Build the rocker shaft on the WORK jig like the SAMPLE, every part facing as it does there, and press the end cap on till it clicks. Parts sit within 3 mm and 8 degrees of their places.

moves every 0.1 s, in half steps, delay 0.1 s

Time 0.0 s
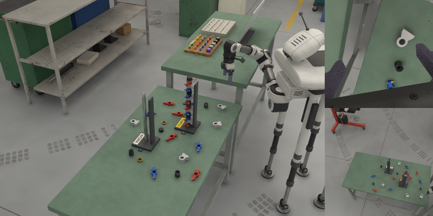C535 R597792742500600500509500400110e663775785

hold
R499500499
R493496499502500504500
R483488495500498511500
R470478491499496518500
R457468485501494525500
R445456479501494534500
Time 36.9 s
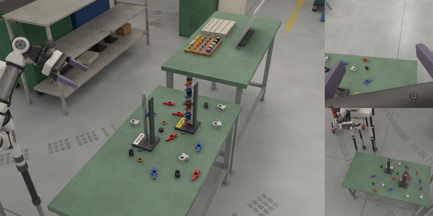C535 R422663533586550488486500401110e338699489

B500518487
B500522483
B500526479
B500530476
B500534473
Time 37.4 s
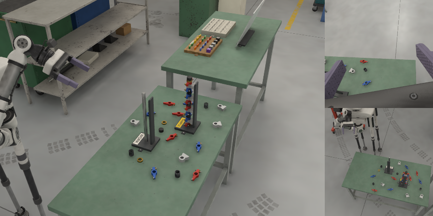C535 R423663533585550483481500402110e336699493

B500537471
B501540469
B501542467
B501545465
B501546464
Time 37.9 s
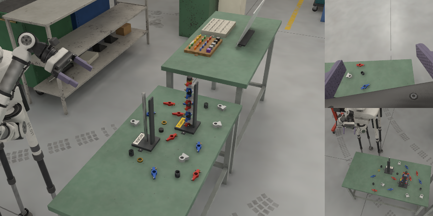C535 R424663534583550475471500404110e334699503

B501547463
B501547462
B501547462
B501547463
B501546464
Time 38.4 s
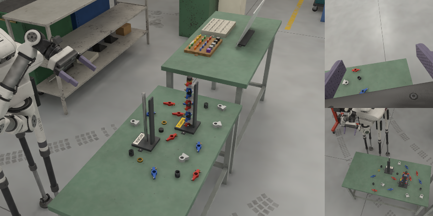C535 R425662535579550464458500409110e332699516

B500545465
B500543467
B500540469
B501537471
B501534473
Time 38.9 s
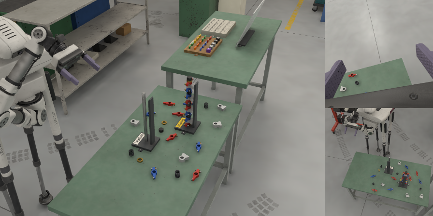C535 R427662536574550455448500415110e332699528

B500530476
B500526479
B500522482
B500518486
B500513490
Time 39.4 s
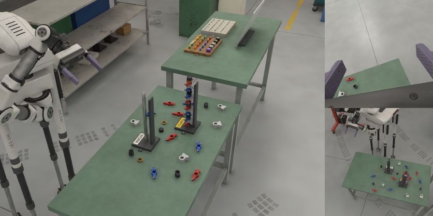C535 R428663536570550449442500419110e333699536

B500508494
hold
hold
hold
hold
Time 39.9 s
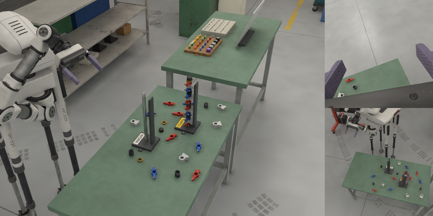C535 R428663536569550448440500420110e333699538

hold
R502516507502496504460
R503536514505490507460
R508560524506484511460
R511580529509478514500
R514598538511474518460
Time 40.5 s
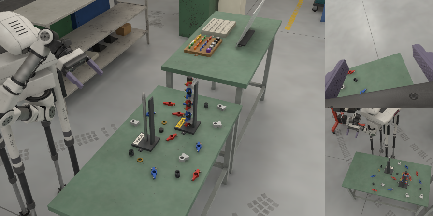C535 R429671539570555455447499415093e333702535

R514610543511472521460e516558465
R515616549508470521500
R516618550508470521500
R517616549508470521500
R516614550506470520500
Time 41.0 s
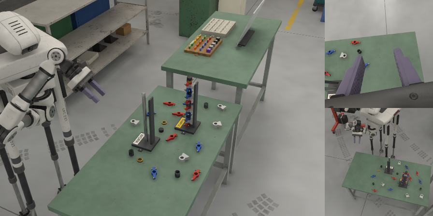C535 R433699551568570477469499405046e336716527

R518612552505472518500e527560476
R518612552503472517500
R518612552503474517500
R516610553502474515500
R518608555501474514500
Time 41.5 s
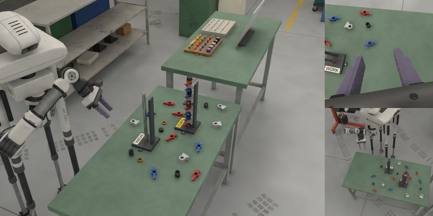C535 R437727564560580496493500400046e342730522

R519608556500476511500
R521606557500478508500e535556492
R521604557500478503500
R522604559500478500500
R522604559501480499500
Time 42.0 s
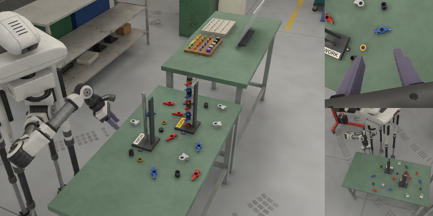C535 R442754579554584508514500401046e350743520

R523604557500478497500
R522606553501476496500
R522608550502474491500
R520610549504474490500
R519610545507472487500
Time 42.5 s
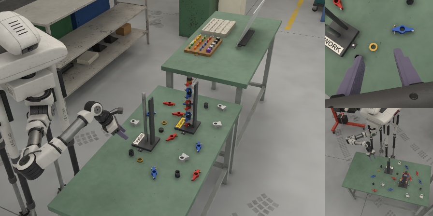C535 R448781593555581520534500406046e355760520

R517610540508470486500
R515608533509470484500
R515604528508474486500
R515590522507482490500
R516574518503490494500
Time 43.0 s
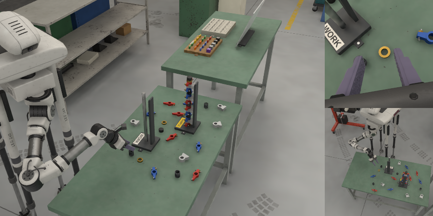C535 R452808602557572539556500417046e349784525

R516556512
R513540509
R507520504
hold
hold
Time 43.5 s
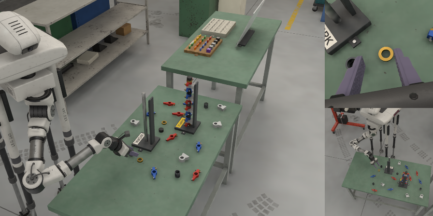C535 R455818605557571541558500419046e349791529

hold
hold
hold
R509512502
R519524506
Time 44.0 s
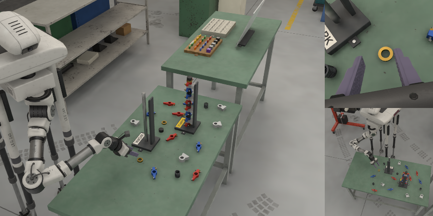C535 R455818605557571540558500418046e349791529

R529538510503500500500
R533544511
R529546510
R521542506
R510534501
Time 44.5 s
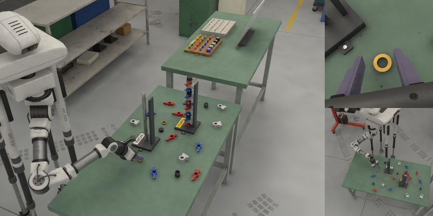C535 R462828607557571541558501419046e354796532

R503524500500500500460
R500514500499500499460
R500506500499500499460
R500502500500500500460
R500500500500500500469
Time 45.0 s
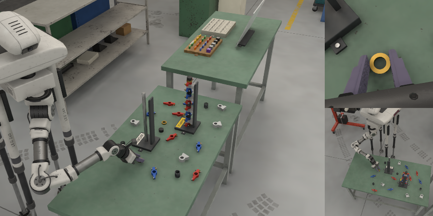C535 R463833607558571541558500419031e354798533

hold
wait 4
R500484500
R500464500
R499438501
R499418504
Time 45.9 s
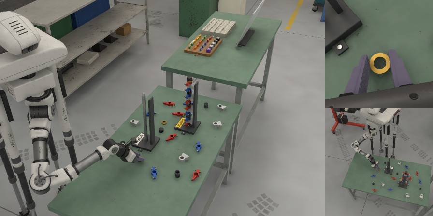C535 R463830607558571541558500419030e355797532

R496400513
R494388519
R491382524
R491380524
R493382526
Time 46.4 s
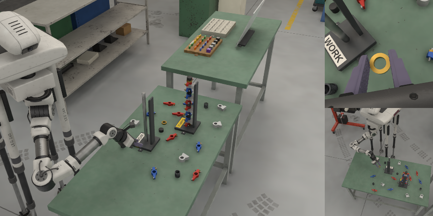C535 R462805610558571541558500418030e362786528

R491382527500498500500
R491382527
R491380527
R493380526e548426504
R491382524
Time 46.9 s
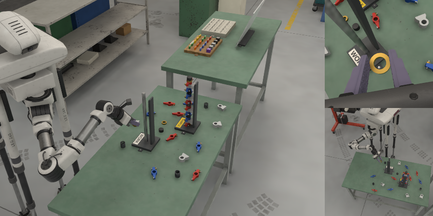C535 R459775616557571541558500419030e375768526

R491384524
R491388524
R492400523
R495416520
R501442525
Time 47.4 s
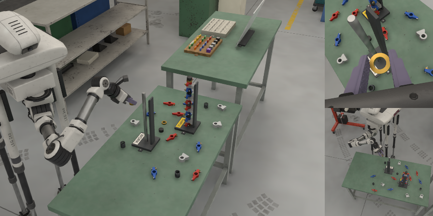C535 R457747622557571541558500419030e385747529

R508466535
R516490550
R519504559e547482532
R519510553
R514510538
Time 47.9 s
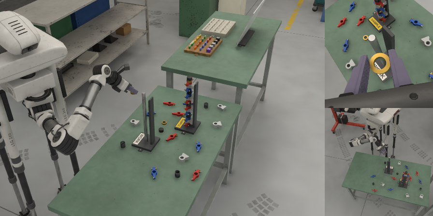C535 R460739632557571541558500419030e393738535

R508506518
hold
R500500500
hold
hold
R509506505
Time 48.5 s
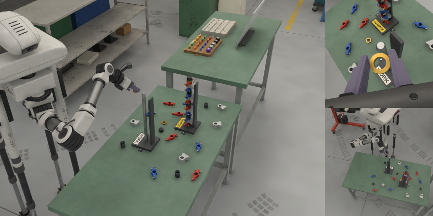C535 R462741637557571541558500419030e397737538

R517510511
R526512516
R530512517
R530512517
R528512517
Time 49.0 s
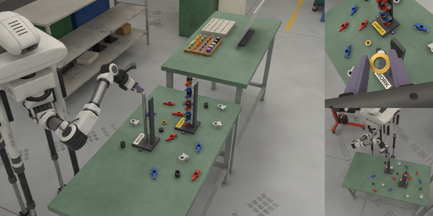C535 R467743640557571541558500419030e400737540

R520512513
R514512508
R506512503
R501514501
R500518500
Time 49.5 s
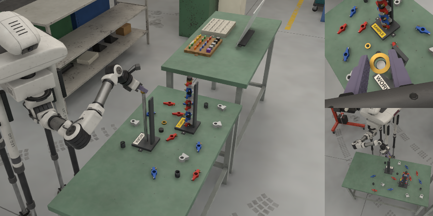C535 R471746643557571541558500419030e403738542

R500524500
R500540500
R500562500
R501586499
R501604499e491564486
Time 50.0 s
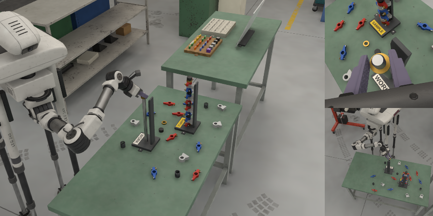C535 R471757643557571541558500419030e403742541

R501612499
R501614499
R501614499
R501612499
R503612497
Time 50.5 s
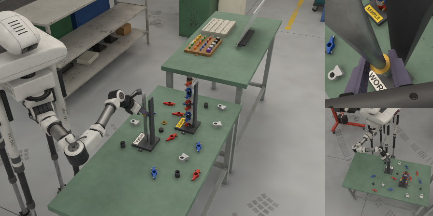C535 R470785643557571541558500419030e400759539

R503614497
R503614497
R503612497
R503608497
R504600496
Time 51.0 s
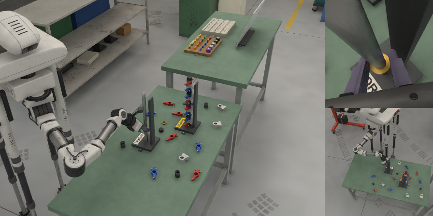C535 R470813643557571541559500419030e395776539

R504580496
R504558496
R504532496
R504516496500502500510
R504504496500502500508
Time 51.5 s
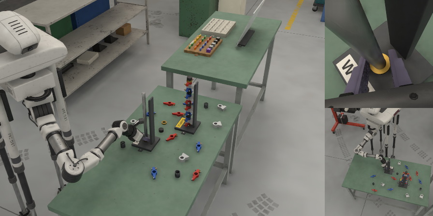C535 R470828644557571542559500419030e391787541

R504504496
hold
hold
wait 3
R500484500e507484495
R496472496
